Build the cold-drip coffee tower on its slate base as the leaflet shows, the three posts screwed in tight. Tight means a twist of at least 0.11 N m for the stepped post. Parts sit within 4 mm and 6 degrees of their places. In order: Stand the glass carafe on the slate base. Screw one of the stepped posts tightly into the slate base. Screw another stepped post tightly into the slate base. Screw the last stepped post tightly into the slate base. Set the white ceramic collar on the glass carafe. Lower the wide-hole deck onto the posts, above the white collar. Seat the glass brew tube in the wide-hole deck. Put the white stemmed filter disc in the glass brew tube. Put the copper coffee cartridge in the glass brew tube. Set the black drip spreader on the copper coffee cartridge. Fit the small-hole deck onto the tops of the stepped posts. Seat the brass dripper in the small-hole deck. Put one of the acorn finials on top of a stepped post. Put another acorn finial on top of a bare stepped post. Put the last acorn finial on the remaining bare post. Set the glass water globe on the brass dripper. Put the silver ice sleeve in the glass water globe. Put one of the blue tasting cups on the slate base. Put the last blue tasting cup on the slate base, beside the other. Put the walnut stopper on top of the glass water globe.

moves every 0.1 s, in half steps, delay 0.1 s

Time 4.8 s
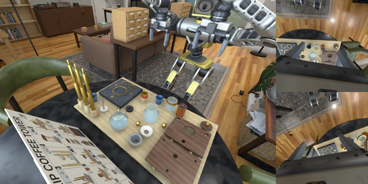C540 R536571458500600500566500425110e518515527 L583558394500600500566500425110e648535387

hold
E490506
E466519
E440533
E426540
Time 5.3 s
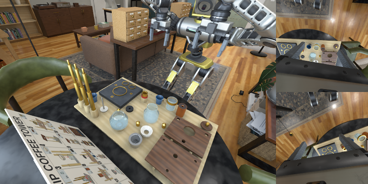C540 R536571458500600500566500425110e519515527 L583558394500600500566500425110e648535387

E436535
hold
hold
hold
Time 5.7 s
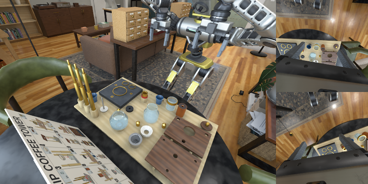C540 R536571458500600500566500425110e518515527 L583558394500600500566500425110e648535387

hold
hold
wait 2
R500496500 L500496500
R500484500e500484500 L500484500e500484500
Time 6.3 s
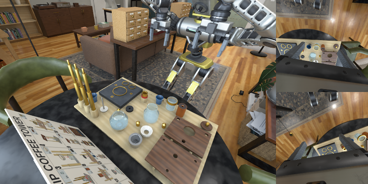C540 R536571458500600500566500425110e519515527 L583558394500600500566500425110e648535387

R500466500e500466500 L500466500e500466500
R500454500e500456500 L500454500e500456500
R500450500e500456500 L500450500e499454502
R500452500e500456500 L500452500e499454502
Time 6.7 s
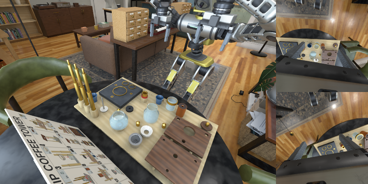C540 R536562457500600500566500425110e519507528 L583549394500600500566500425110e647527388

R500462500e500458500 L500462500e501460498
R500480500e498470499 L500480500e503472497
L500494500
hold
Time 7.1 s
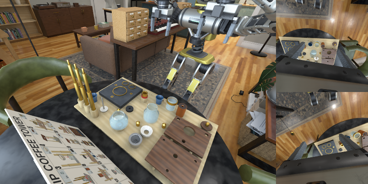C540 R536557457500600500566500425110e518500527 L583544394500600500566500425110e648521387

L500500500
hold
hold
B503500501
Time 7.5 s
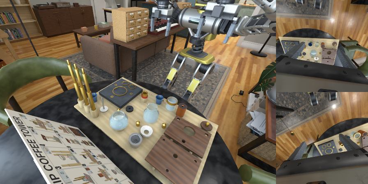C540 R536557457500600500566500425110e518501527 L583544394500600500566500425110e648521387

B511500503
B523500507
B535500510
B545501513
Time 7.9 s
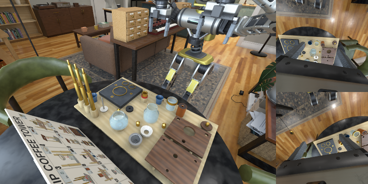C540 R531556450500600500567500426110e512501520 L579544388500600500567500426110e643521382

B553501515
B559501517
B564501519
B566501520
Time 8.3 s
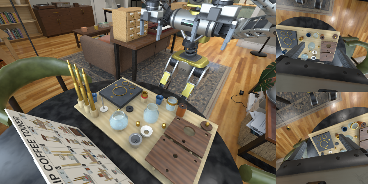C540 R516556429500600500571500429110e493501497 L567544369500600500571500429110e631521367

B567501520
B565501519
B561501518
B555501516
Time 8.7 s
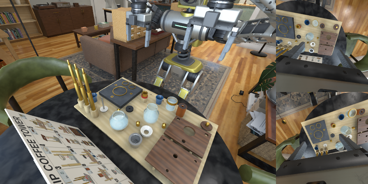C540 R499557404500600500575500433110e473501471 L554544347500600500575500434110e619521348

B547501514
B538501511
B528500508
B517500505
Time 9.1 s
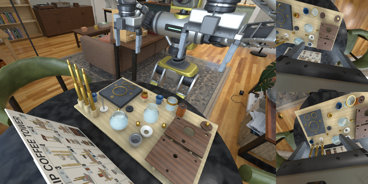C540 R491557388500600500577500436110e462501454 L547544333500600500577500436110e612521337

hold
R503498503
hold
hold
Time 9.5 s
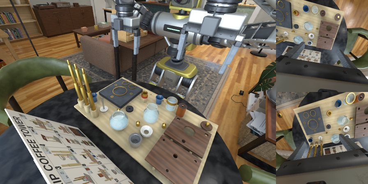C540 R490556387500600500577500436110e461501453 L547544332500600500577500436110e611521336

hold
hold
hold
L499520506497488503500e514500501
L499544511494472505500e528496506
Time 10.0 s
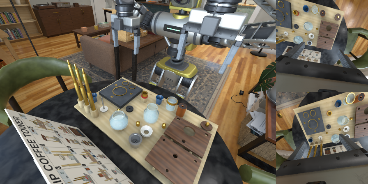C540 R490556387500600500577500436110e461500453 L547544332500600500578500437110e612521336

L499564514488452507500e536494509
L498574517485434507500e528500506
L500572516487422506500e516508500
L501564514490416503500e500508497
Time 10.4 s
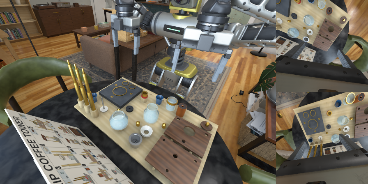C540 R490556387500600500577500436110e461500453 L546558335498599490596500472110e618521337

L506552513496416501500e495506497
L508540509501416502500e493504498
L511528507505416503500
L509518505508416504500
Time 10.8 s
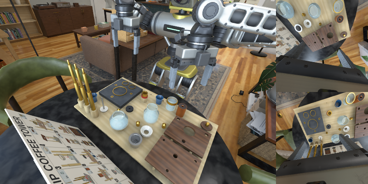C540 R490557387500600500577500436110e461501453 L548569337504599488594500534110e617522336

L509512505511418507500
L508512504509418508500
L508512504508418509500e521504503
L505512503505418509500e519502505
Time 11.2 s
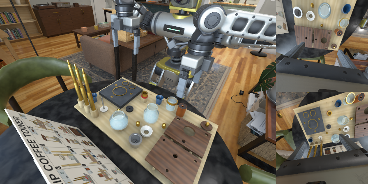C540 R490556387500600500577500436110e461501453 L550572338504600497558500582110e620524336

L504514507502424506500e515502503
L504520507501432504500e510504502
L502522506501450502500
R502504499 L502522506500468500500
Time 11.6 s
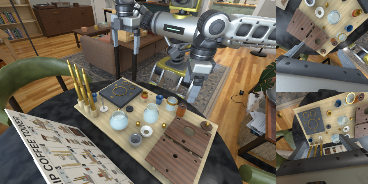C540 R490557387500600500577500436110e461501453 L551575340500600500508500600110e623525337

R511516491500498500500 L501514504500484500500
R522534482500494500500 L501504502
R536556468500482500500
R545576458500474500460
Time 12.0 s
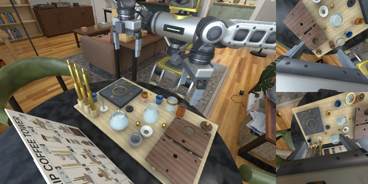C540 R493561384500600500579500439110e462503447 L551578340500600500497500600110e623525337

R553590451495470504460e522530433
R555596447488472507461e528526436
R556596446480482511500
R555596444475494513500
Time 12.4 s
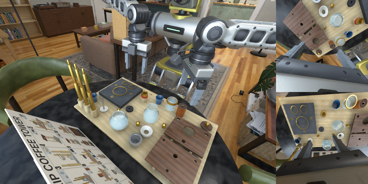C540 R504581373497600495590501456069e468509432 L551577340500600500498500600110e623525337

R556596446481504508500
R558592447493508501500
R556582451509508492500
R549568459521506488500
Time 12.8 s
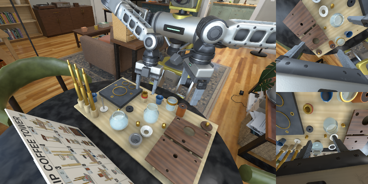C540 R517601362492599486589501454069e478520417 L551578340500600500498500600110e623525337

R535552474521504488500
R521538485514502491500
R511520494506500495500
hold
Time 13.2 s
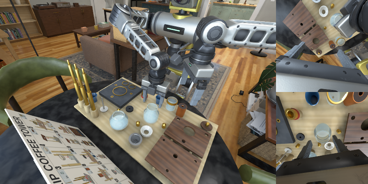C540 R523611357500600500588500452069e484531411 L551578340500600500498500600110e623525337

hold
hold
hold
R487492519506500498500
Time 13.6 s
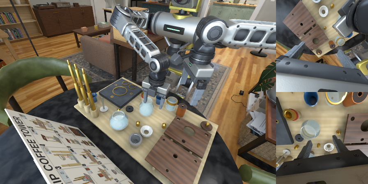C540 R524611357500600500588500452069e484531411 L551578340500600500498500600110e623525337

R476486537513500494500
R472486544520500489500
R476490540521500488500e471500519
R486504527515502493500
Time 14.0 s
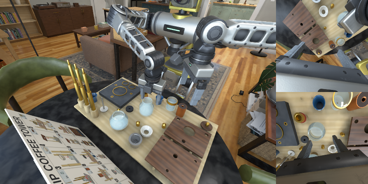C540 R519609364506599510588500452069e477530415 L551578340500600500498500600110e623525337

R496514511
R500514503
R500504500502500499500
hold
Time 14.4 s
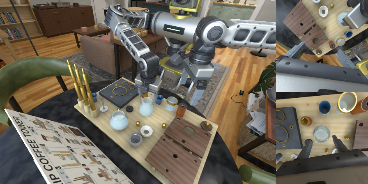C540 R518611367508599515588501452069e477532415 L551578340500600500498500600110e623525337

R500500500
R500504503
R501518507
R499534511
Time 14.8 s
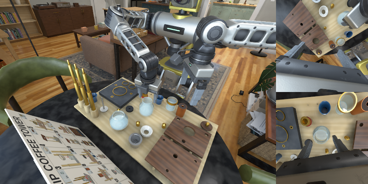C540 R518611367508598515588500452069e477532415 L551578340500600500498500600110e623525337

R500540510
R499534506
R501520502
hold
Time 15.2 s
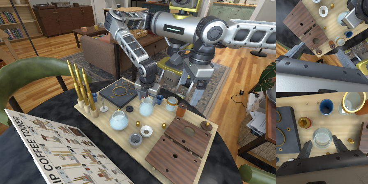C540 R518619369508598515588500452069e476536415 L551578340500600500498500600110e623525337

hold
R500500500
R500500500500498500478
hold
hold
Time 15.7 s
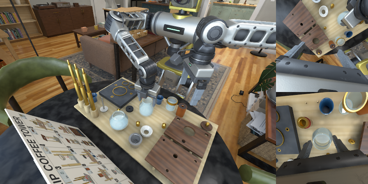C540 R518619369508598515588500452053e476536415 L551578340500600500498500600110e623525337

hold
R500498500
R499482498500502500500
R493462498500504500490
R471448496500510500500
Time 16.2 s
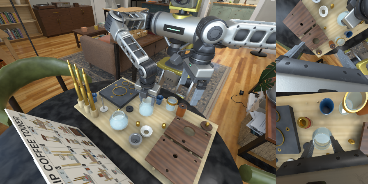C540 R518617368508598515588500452053e476534415 L551578340500600500498500600110e623525337

R442446496500514500500
R416450512500514500500
R403456536500510500500e438466564
R404466569e431462583
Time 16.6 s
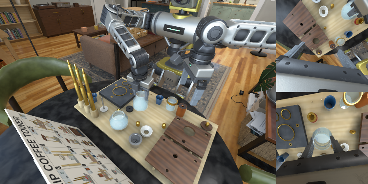C540 R504606370509599514583500444053e466528425 L551578340500600500498500600110e623525337

R410476595500498500500e428468601
R418490609500500500500e432480610
R428502611502504499500e442490610
R445520594503508500500
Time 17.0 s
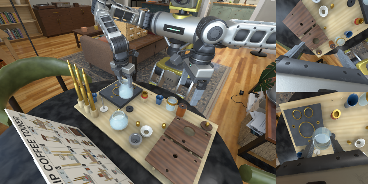C540 R485602390510599513582499443053e451523448 L551578340500600500498500600110e623525337

R460532571501510502500
R477538542501508502500
R490534519
R498520504
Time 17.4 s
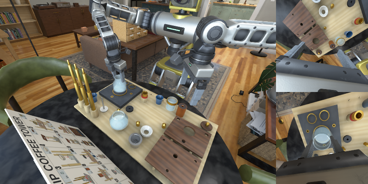C540 R478609403510599513579500438053e447526457 L551578340500600500498500600110e623525337

R498506501
R500500500
hold
hold
R500502500500500497500
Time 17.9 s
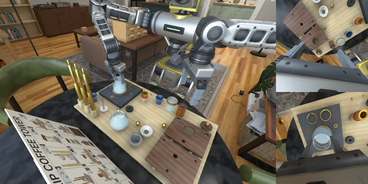C540 R478610403510599513579500438053e447526457 L551578340500600500498500600110e623525337

R500504500
R500508500
R502510499
R502512499
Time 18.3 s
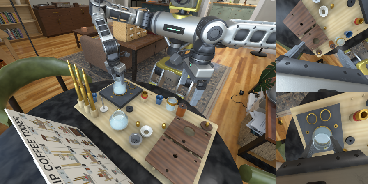C540 R478612403511598513579499438053e447528456 L551578340500600500498500600110e623525337

R500512500
hold
hold
R500502500502500499514
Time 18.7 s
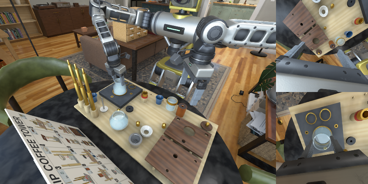C540 R478614403511598513579499438053e447528456 L551578340500600500498500600110e623525337

R500502500502500499511
hold
R500500500
R500498500
R500480500
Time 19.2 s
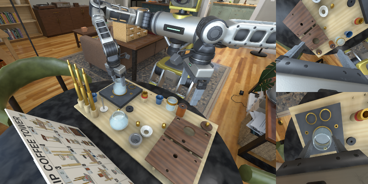C540 R478614403512598514579499438064e447529456 L551578340500600500498500600110e623525337

R497460497
R495444494e505468512
R491432489
R481416474500498500500
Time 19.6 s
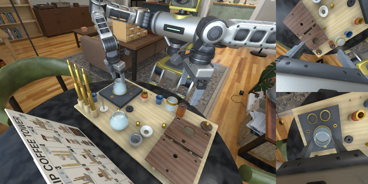C540 R477605402512598514579499438064e448523458 L551578340500600500498500600110e623525337

R470402454502496499465
R457404435503494497500
R448412421503494497500e530476442
R450410420503496500500
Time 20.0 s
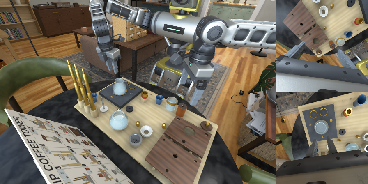C540 R470585392513598515580499441029e452517451 L551578340500600500498500600110e623525337

R455402423501496502500
R452410420494494505500
R449426413486490511500
R449452413481488515500
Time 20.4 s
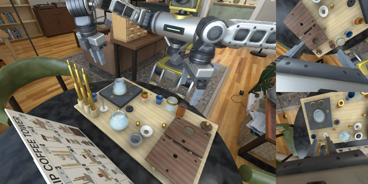C540 R459565374510599514583499444029e461514437 L551578340500600500498500600110e623525337

R452476420480486514500
R465498441483490511500
R478510464488494507500
R488510482
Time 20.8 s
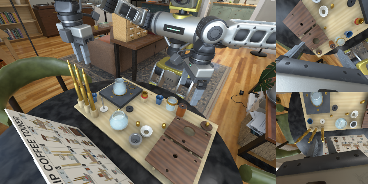C540 R451561360502600502587499451029e468517428 L551578340500600500498500600110e623525337

R495504494
hold
hold
R497516500500500503500
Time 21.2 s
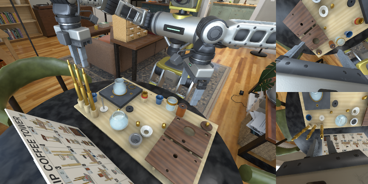C540 R450561358501600500588500452029e468517427 L551578340500600500498500600110e623525337

R499532498
R500546500
R498550501e488510507
R498550501
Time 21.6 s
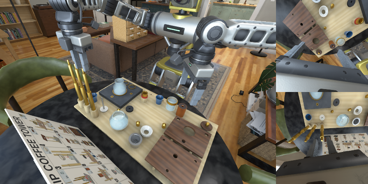C540 R450569358499600500588501452029e465520429 L551578340500600500498500600110e623525337

R500544500
R502538499
R500528500
R500514500
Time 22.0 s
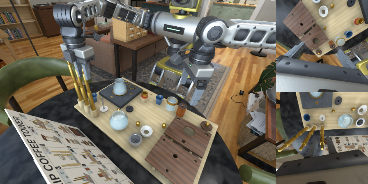C540 R450578358500600500588501452029e464522429 L551578340500600500498500600110e623525337

hold
R500500500
R500500500500498500500
hold
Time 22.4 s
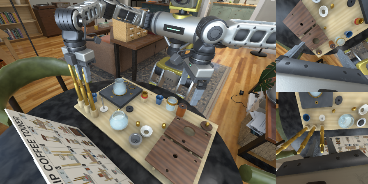C540 R450579358500600500588501452029e464523429 L551578340500600500498500600110e623525337

hold
R500500500500500500471
hold
hold
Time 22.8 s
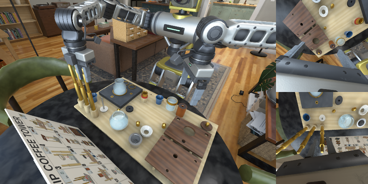C540 R450579358500600500588500453013e464523429 L551578340500600500498500600110e623525337

hold
R498496501
R498480501
R500462500
R500448500
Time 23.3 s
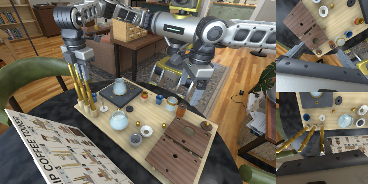C540 R450575358500600500588500452013e464521429 L551578340500600500498500600110e623525337

R502442499
R502442499
R507444499498498501500
R527440504498488501500
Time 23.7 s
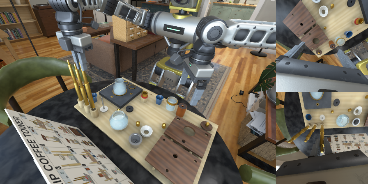C540 R450563358499600500588500453013e467517428 L551578340500600500498500600110e623525337

R552440509500478500500
R575452519500470500500
R588470531500466500500
R593486550500466497500e481464552
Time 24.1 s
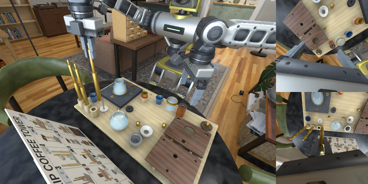C540 R465553362499600499596501472013e467509434 L551578340500600500498500600110e623525337

R595498565500466497500e479468556
R594510576502468499500e476478559
R591518586502466499500e475486557 L500500500
R582530593502462499500e473494556
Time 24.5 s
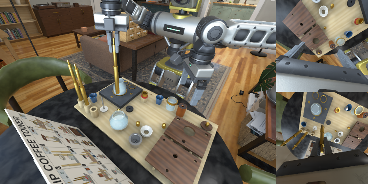C540 R485555378499600499600501497013e462504446 L551578340500600500498500600110e623525337

R572542596502458499500e472504554
R548552587502454499500e470518545
R526560572502452499500e468528537
R511556545502466499500e477526522
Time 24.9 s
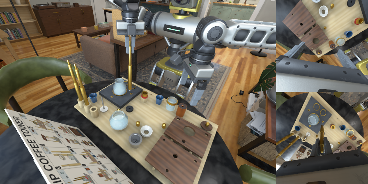C540 R496565396499600499596501529013e456507456 L551578340500600500498500600110e623525337

R504544520502484499500e487518506
R499524506
hold
R500500500
